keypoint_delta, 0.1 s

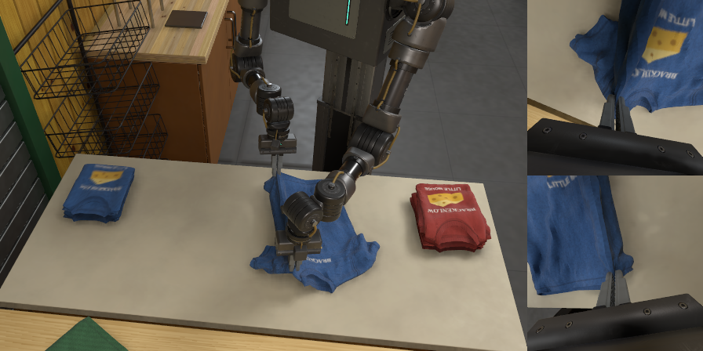R 35 1126 1194, -2 97 -26, -99 -6 -12, 3. L 75 1125 834, -6 100 -2, 99 6 11, 5. Base. Camera 1205, 0 69 72, 100 0 0

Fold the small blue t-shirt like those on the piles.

R499495501494498496503498497 L504494500501501499492500497 B500500500
